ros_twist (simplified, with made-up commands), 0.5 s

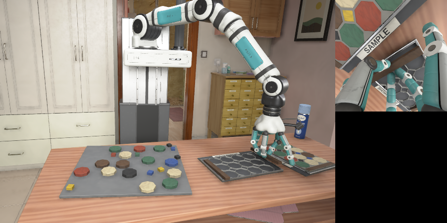R 555 430 42, 0 0 -100, 22 -97 0, 16, tips 0 -16 146, 93 -31 143, 9 13 146, -9 13 146, -96 -31 142. Base. Camera 1347 -52 412, -96 13 -26, 13 99 4

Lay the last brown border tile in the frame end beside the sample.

twist: {linear: {x: 0.000, y: 0.001, z: -0.035}, angular: {x: 0.00, y: 0.00, z: -0.02}}
gripper: {position: 0.001}
thumb: {thumb_x: 0.000, thumb_y: 0.000, thumb_z: 0.000}
index: {index_x: 0.000, index_y: 0.000, index_z: 0.000}
middle: {middle_x: 0.001, middle_y: 0.002, middle_z: 0.003}
ring: {ring_x: -0.003, ring_y: -0.001, ring_z: 0.002}
little: {little_x: 0.000, little_y: 0.000, little_z: 0.000}
cmd_vel: {linear: {x: 0.000, y: 0.000}, angular: {z: 0.000}}
